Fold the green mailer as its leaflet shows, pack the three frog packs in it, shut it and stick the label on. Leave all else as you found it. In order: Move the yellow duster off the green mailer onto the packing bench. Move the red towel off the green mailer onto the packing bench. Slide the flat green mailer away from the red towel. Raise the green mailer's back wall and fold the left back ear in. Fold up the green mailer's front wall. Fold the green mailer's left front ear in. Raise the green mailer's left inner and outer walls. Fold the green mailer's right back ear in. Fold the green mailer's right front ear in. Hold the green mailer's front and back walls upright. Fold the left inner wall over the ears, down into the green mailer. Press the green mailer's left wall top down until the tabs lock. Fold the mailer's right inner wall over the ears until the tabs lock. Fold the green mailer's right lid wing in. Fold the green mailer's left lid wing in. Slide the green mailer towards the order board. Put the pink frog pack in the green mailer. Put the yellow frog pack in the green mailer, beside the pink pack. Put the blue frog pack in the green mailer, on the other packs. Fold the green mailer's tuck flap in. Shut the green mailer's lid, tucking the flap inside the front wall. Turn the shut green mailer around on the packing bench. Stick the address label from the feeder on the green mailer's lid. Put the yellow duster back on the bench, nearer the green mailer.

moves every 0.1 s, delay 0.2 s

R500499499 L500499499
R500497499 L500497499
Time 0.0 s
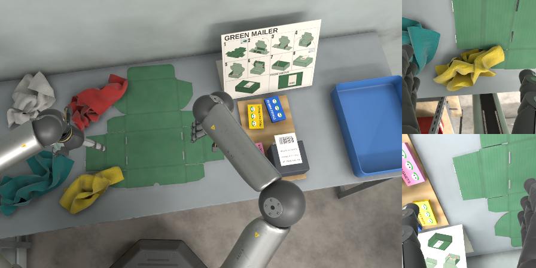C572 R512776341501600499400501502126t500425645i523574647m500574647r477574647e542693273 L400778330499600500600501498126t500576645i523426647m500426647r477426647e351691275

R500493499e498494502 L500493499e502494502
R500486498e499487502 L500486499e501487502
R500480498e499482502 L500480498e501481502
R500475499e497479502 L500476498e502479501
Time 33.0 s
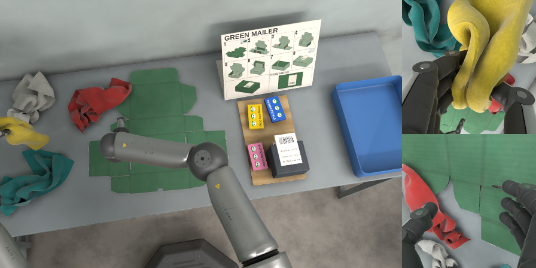C572 R431806350492587549514550415081t500450645i523548646m500549647r477548647e505715302 L343759340500600500475500597002t500513643i523498645m500493647r477496645e377684272

hold
hold
hold
hold
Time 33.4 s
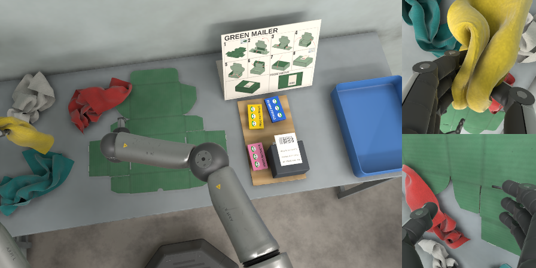C572 R432806350492587549514550415081t500450645i523548646m500549647r477548647e505715302 L343758340500600500475500597002t500513643i523498645m500493647r477496645e377684272

hold
hold
hold
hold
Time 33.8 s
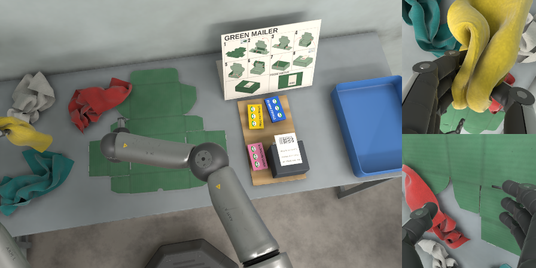C572 R431806350492587549514550415081t500450645i523548646m500549647r477548647e505715302 L343758340500600500475500597002t500513643i523498645m500493647r477496645e377684272

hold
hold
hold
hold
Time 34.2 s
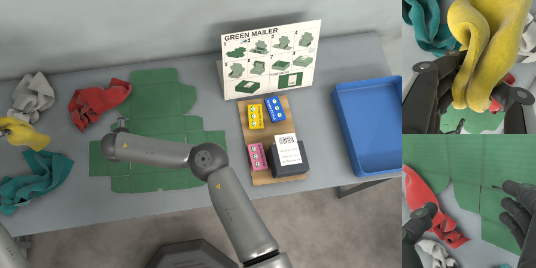C572 R431806350492587549514550415081t500450645i523548646m500549647r477548647e505715302 L343758340500600500475500597002t500513643i523498645m500493647r477496645e377684272

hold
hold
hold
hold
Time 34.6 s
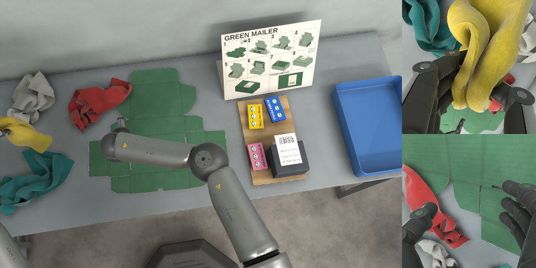C572 R431806350492587549514550415081t500450645i523548646m500549647r477548647e505715302 L343758340500600500475500597002t500513643i523498645m500493647r477496645e377684272

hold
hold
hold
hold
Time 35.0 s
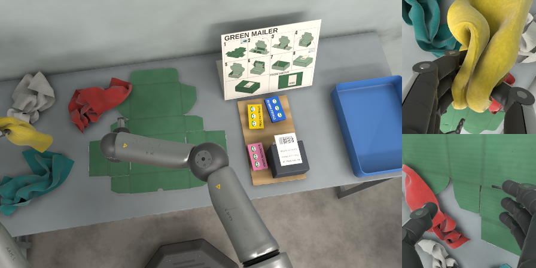C572 R431806350492587549514550415081t500450645i523548646m500549647r477548647e505715302 L343758340500600500475500597002t500513643i523498645m500493647r477496645e377684272

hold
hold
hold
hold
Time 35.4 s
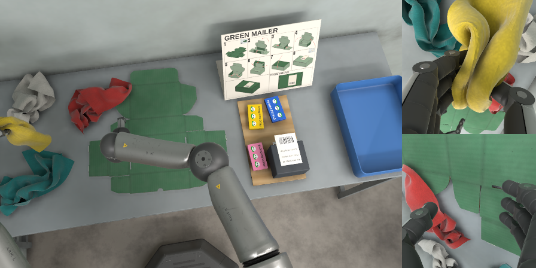C572 R431806350492587549514550415081t500450645i523548646m500549647r477548647e505715302 L343758340500600500475500597002t500513643i523498645m500493647r477496645e377684272

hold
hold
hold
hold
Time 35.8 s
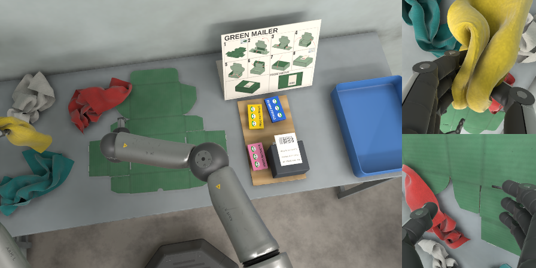C572 R431806350492587549514550415081t500450645i523548646m500549647r477548647e505715302 L343758340500600500475500597002t500513643i523498645m500493647r477496645e377684272

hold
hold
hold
R513499500 L503510504505501501500
